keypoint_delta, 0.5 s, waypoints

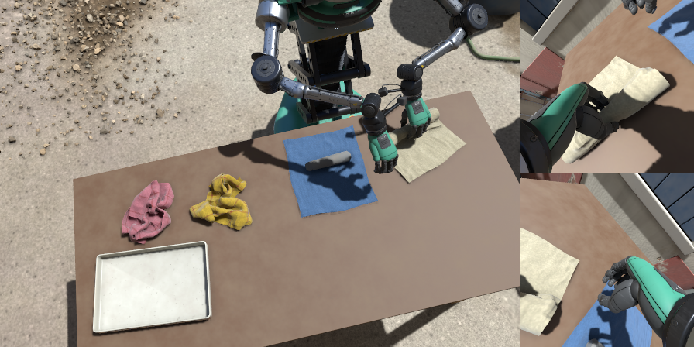R 307 1249 609, -1 100 0, 45 1 -89, 24, tips 15 27 124, 21 66 125, 4 66 125, -13 67 122, -27 69 109. L 429 1330 764, 1 100 -2, -36 2 93, 25, tips 18 -23 125, 21 -64 126, 4 -62 126, -13 -59 123, -28 -57 109. Base. Camera 2154, -6 91 42, 100 7 0

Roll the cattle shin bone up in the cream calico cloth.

R500500500498500504502500496t500499500i500501500m500501500r500500500l499499500 L518504467477486539465501568t498480495i500512497m501506498r500504499l500500500 B500500500
